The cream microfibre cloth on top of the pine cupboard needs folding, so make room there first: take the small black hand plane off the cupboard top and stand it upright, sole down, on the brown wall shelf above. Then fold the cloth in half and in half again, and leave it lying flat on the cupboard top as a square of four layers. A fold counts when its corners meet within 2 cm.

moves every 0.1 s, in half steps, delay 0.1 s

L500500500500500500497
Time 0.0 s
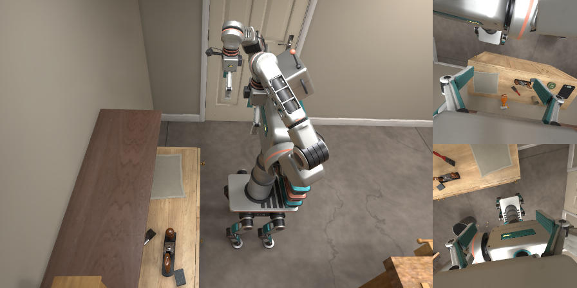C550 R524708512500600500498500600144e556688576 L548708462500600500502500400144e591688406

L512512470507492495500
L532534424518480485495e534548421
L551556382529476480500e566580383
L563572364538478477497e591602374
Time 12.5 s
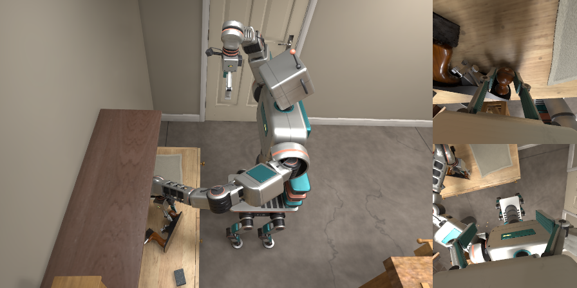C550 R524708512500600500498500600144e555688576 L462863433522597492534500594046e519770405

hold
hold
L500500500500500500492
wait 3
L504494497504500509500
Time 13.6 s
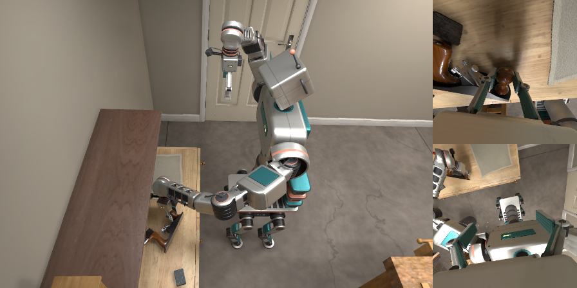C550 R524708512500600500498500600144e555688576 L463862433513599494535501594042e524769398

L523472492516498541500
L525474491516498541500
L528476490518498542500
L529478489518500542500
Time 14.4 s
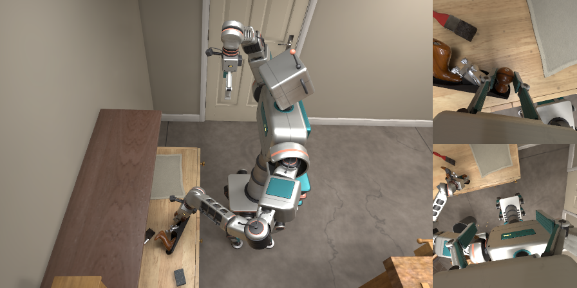C550 R524708512500600500498500600144e555688576 L472855429462591513534500594042e557772369

L540500485511500531500
L540506485507502524500
L539510487506502519500
L535514490505502512500
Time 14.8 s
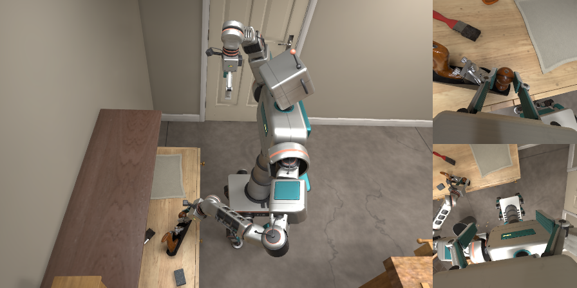C550 R524708512500600500498500600144e555688576 L478854427445581520534500594042e573774363

L527516492
L518514496502500501500
hold
L502506501
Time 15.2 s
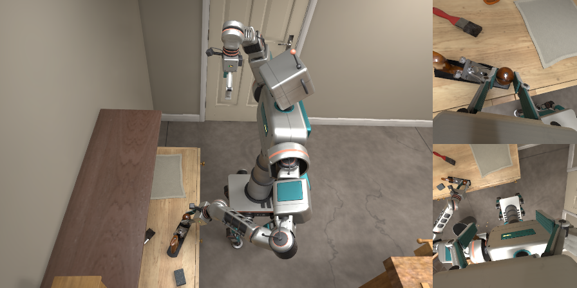C550 R524708512500600500498500600144e555688576 L482856425442579521534500594042e581774361

hold
hold
L500500500500500500500
hold
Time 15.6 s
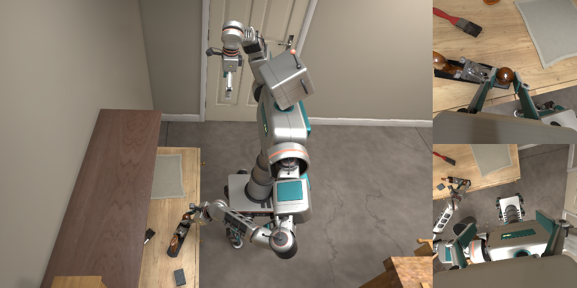C550 R524708512500600500498500600144e555688576 L482856425442579521534500594042e581774361

hold
hold
L500500500500500500519
hold
hold
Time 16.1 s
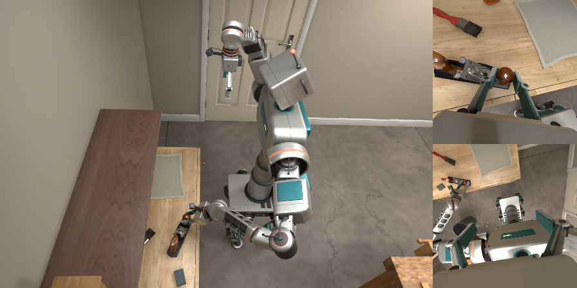C550 R524708512500600500498500600144e555688576 L482856425442579521534500594042e581774361

hold
L500500500500500500509
hold
hold
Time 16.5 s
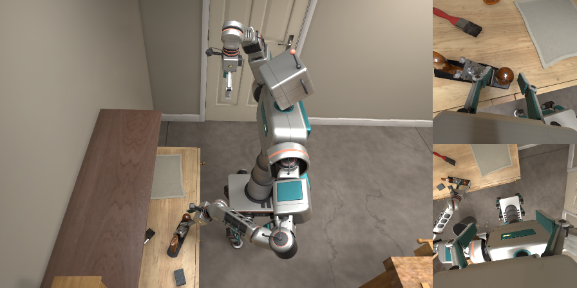C550 R524708512500600500498500600144e555688576 L483856425442579521534500594070e581774361

hold
L503490499
L508462498500496500500
L512432495501492498503
L515410493501486498503
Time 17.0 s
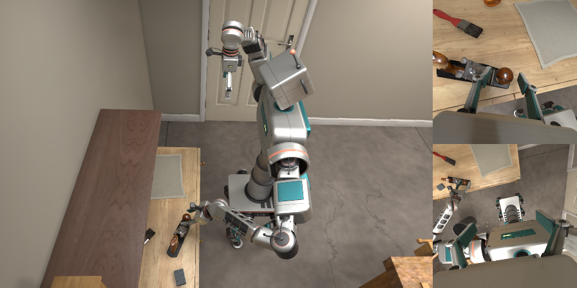C550 R524708512500600500498500600144e555688576 L483853425442578521533500594070e582774361

L512408491499478497507
L507424488500462496500
L498446483502444496506
L491466479503428495500
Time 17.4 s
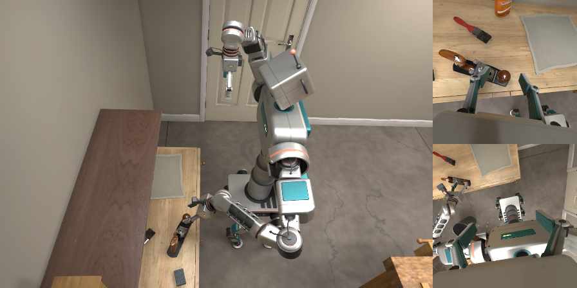C550 R524708512500600500498500600144e555688576 L485838423441580512518499598082e586771360

L489480478503418495506
L487486477501414494500e393494526
L487488477501412494505e386492533
L487486474500410496500e384488541
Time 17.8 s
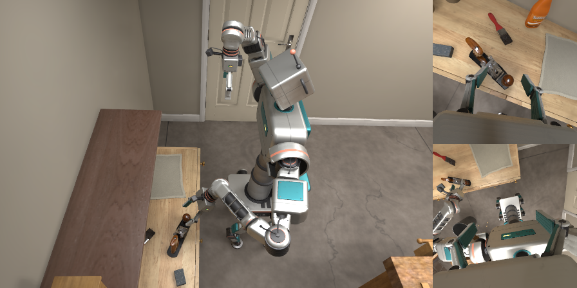C550 R524708512500600500498500600144e555688576 L484835420443581490478497598090e575771362

L488488475501410494506e387484548
L489488478501410494500e392472552
L491488479501412494500e398454558
L491488479501412494503e404442564
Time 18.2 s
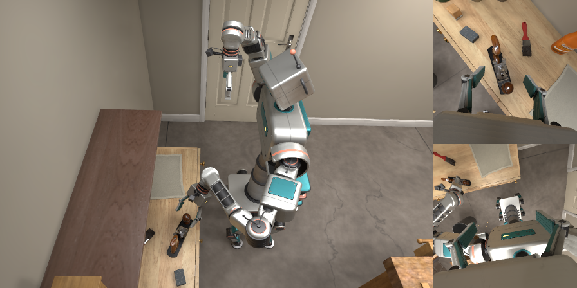C550 R524708512500600500498500600144e556688576 L482833415460584462428497569101e556768369

L492488482501422494500e424440556
L495490488500448496500e451458539
Le478478520
hold
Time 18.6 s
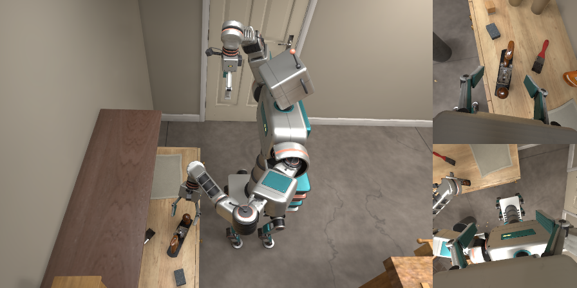C550 R524708512500600500498500600144e555688576 L480831413481585451406500535104e543759378

L501500498
hold
L497504501
L493528496500500500500e494504503
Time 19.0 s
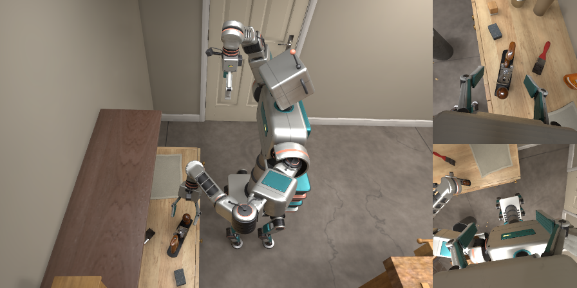C550 R524708512500600500498500600144e556688576 L480831413482585450406500534104e542759379

Re499500502 L486562492500498500493e486516508
L481588489e483530511
L479598488500498500483
L483594489
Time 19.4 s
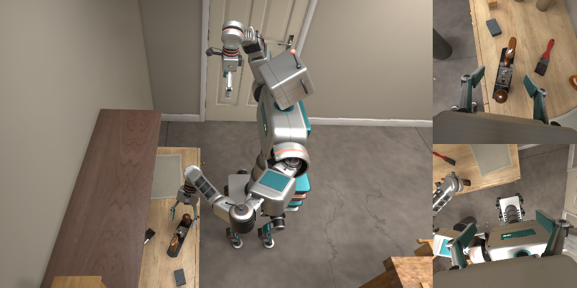C550 R524708512500600500498500600144e555688576 L478841411483585450406500533093e540761380

L489588492502498501497
L492584493e488538509
L495580493499500502496
L498564495
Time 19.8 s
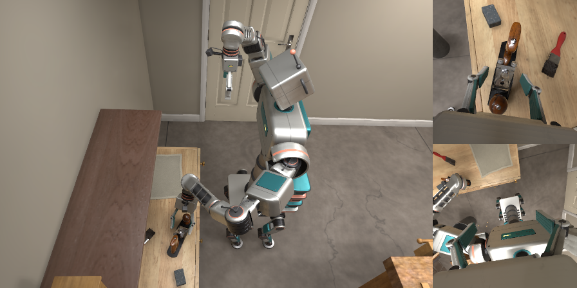C550 R524708512500600500498500600144e555688576 L476856410483585450405500532081e538769382

L500544496
L500522500502502501500
hold
hold
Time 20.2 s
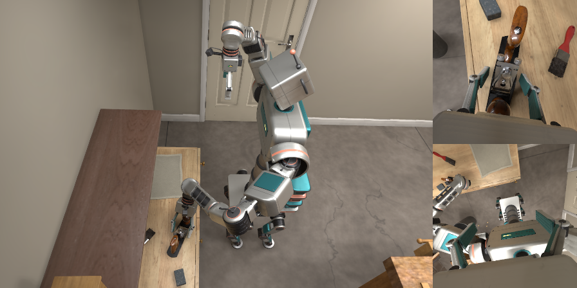C550 R524708512500600500498500600144e555688576 L476863409483585450405500532080e536773384

L500500500500500500490
L500500500
hold
hold
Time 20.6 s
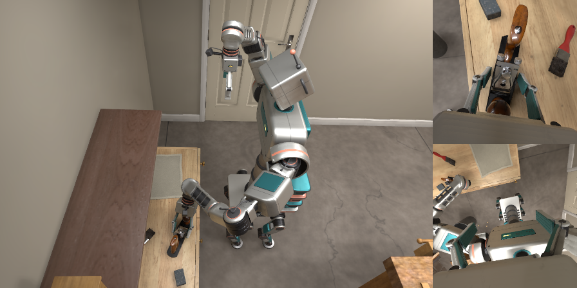C550 R524708512500600500498500600144e555688576 L476863409483585450405500532070e537773383

L500500500500500500460
L500500500500500500460
L500500500500500500460
L500500500500500500490
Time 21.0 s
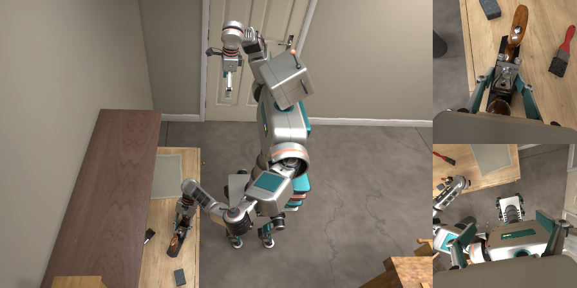C550 R524708512500600500498500600144e555688576 L476863409483585450405500532056e536773383

L500500500500500500490
L500500500500500500490
hold
L500492500
L500482500
L500464500
L499446502
L498438504
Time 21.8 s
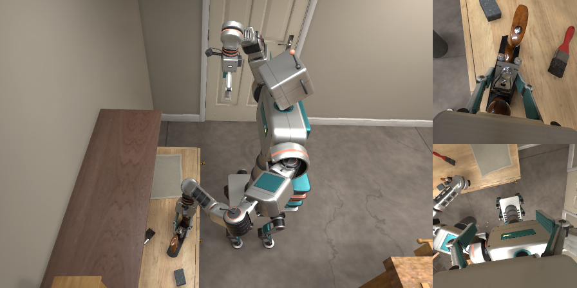C550 R524708512500600500498500600144e555688576 L476861409483585450405500532056e537772383

L500436504
L499452502
hold
hold
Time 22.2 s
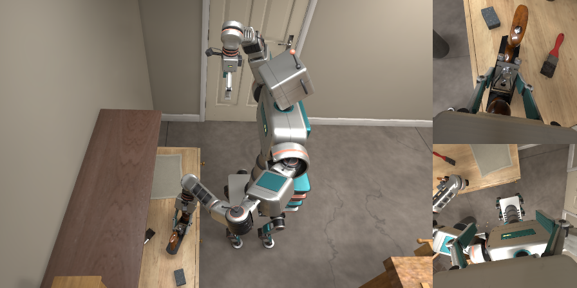C550 R524708512500600500498500600144e555688576 L476853409483585450405500532056e538767382

hold
L506476510499506502500
L515454519499514502500
L526420532499524502500
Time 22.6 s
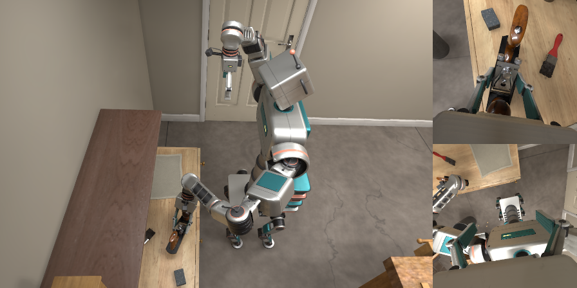C550 R524708512500600500498500600144e555688576 L476851409483585450406500533056e538767381

L534394542498532499500
L539378549498538499500
L540372552498540499500
L540372552498540499500e539432483
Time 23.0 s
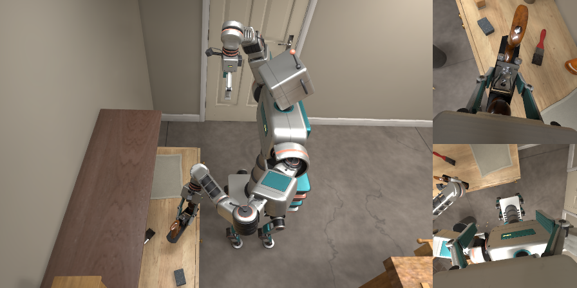C550 R524708512500600500498500600144e555688576 L481834416473585455414500551056e543759378

L537370550497540501500e536436488
L534368550497538501500e535436490
L528366549499538502500e535440494
L524364547500536500500e533442498
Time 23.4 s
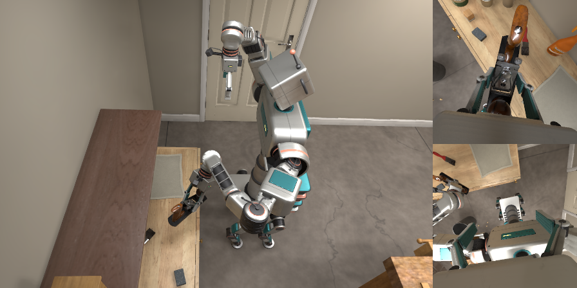C550 R524708512500600500498500600144e555688576 L488813425463585462428500570056e550749376

L520362547500536500500e530446500
L516362545499536502500e527444505
L510360544499534502500e525442509
L506358544499534502500e520442513
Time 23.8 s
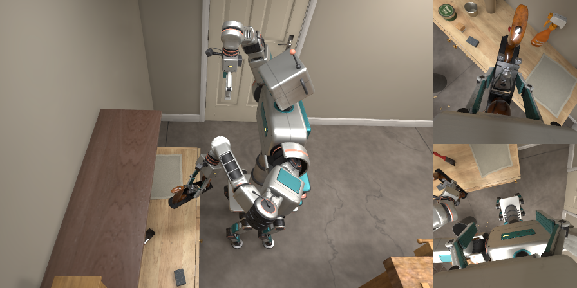C550 R524708512500600500498500600144e555688576 L491794431457585470442500582056e555740375

L501358544499532502500e518440517
L499356543499532502500
L500358541499532502500
L499358540499532502500
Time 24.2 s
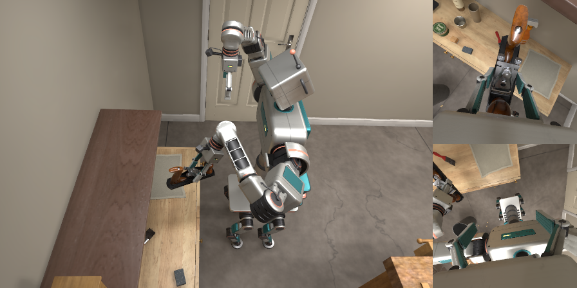C550 R524708512500600500498500600144e555688576 L491768439452585480461500592056e558730378

L497362539498530504500
L488372539500528504500
L478384536500526504500
L461402533501524503500
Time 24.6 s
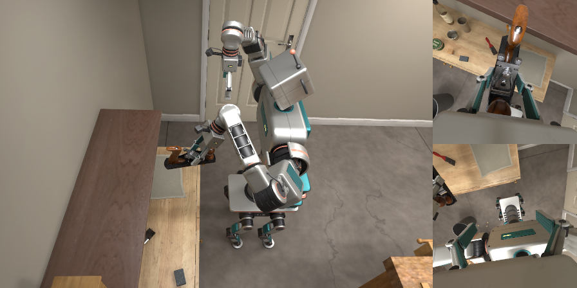C550 R524708512500600500498500600144e555688576 L490749445450585487477500597056e560721382

L446418528499520502500
L429438525499516502500
L413454521500512504500
L396472519500510504500
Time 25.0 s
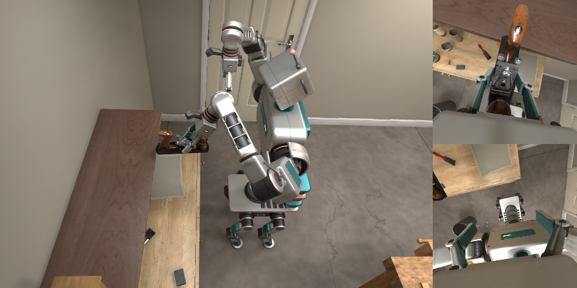C550 R524708512500600500498500600144e555688576 L482735450449586494489500599056e556715389

L383486514
L375496512500504504500
L371504511501504503500
L368504512
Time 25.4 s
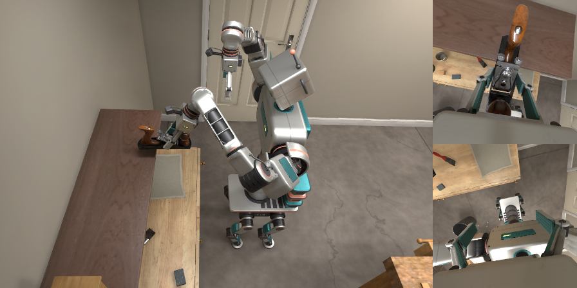C550 R524708512500600500498500600144e555688576 L463732453448585497494500600056e547714398

L368506512
L369506510498502504500
L376508510
L388516509499502506500
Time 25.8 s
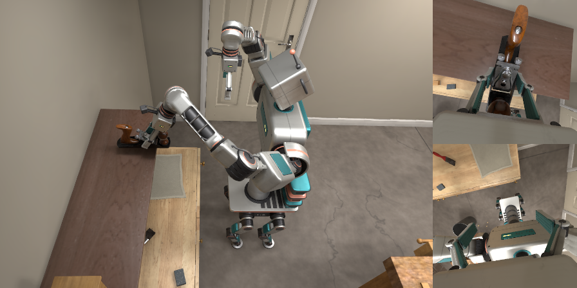C550 R524708512500600500498500600144e555688576 L438734455449586498496500600056e535715411

L405524507500502504500
L426536505
L446542503
L470534502
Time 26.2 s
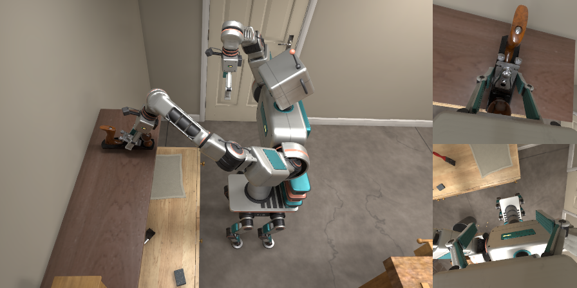C550 R524708512500600500498500600144e555688576 L422740456448586499498500600056e526719424

hold
hold
hold
L504492502
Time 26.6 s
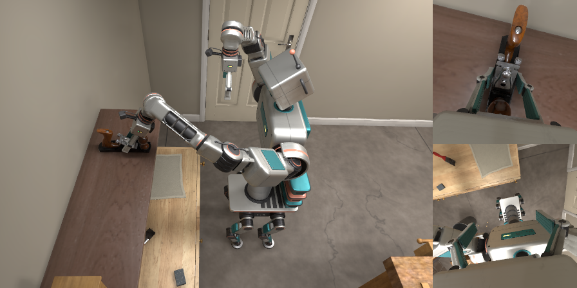C550 R524708512500600500498500600144e555688576 L419744456448585499498500600056e524722425

hold
L502496501501500503500
L502500501
L504504500
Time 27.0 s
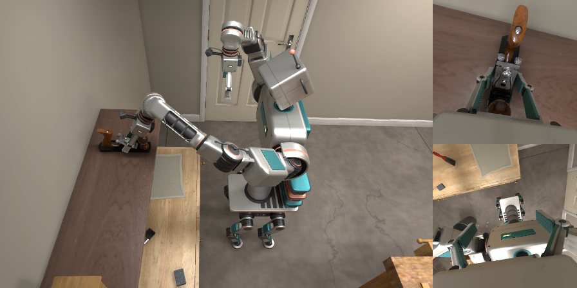C550 R524708512500600500498500600144e555688576 L419744456447585499498500600056e524722425

L503504499
L503506499
L502506501
L502506501
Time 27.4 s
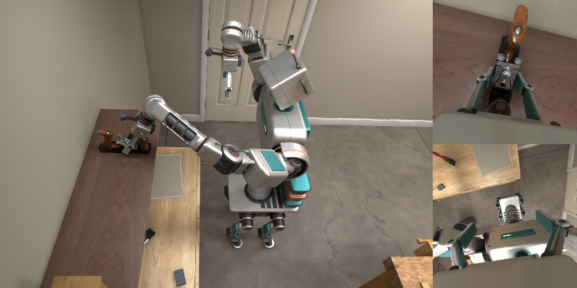C550 R524708512500600500498500600144e555688576 L419745456447585499498500600056e524723423

L504508502
L502494501
hold
hold
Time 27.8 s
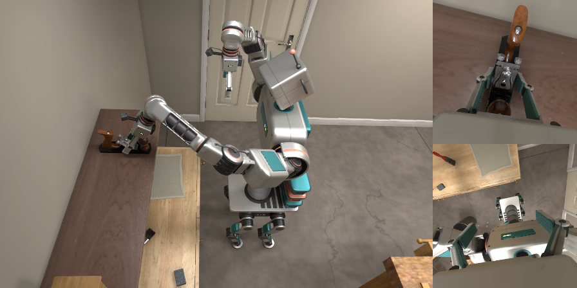C550 R524708512500600500498500600144e555688576 L419746456446584498498500600056e524723422

hold
hold
hold
R499504502500496500493 L504494500500500500510
R487528507505480498500 L502500501
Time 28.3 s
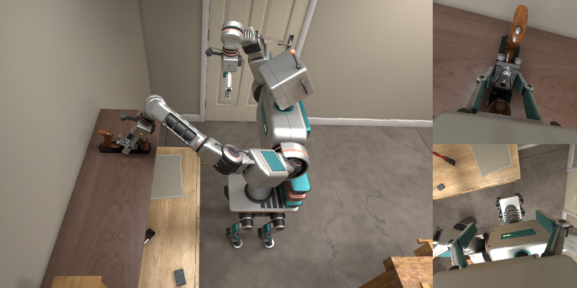C550 R524708512500600500498500600144e555688576 L419746456447585499498500600056e524723423

R472556514509462496486 L502500501500500500535
R460580519513448493500
R450592521514442492493 L498502499
R452598522512440491500 L510470499
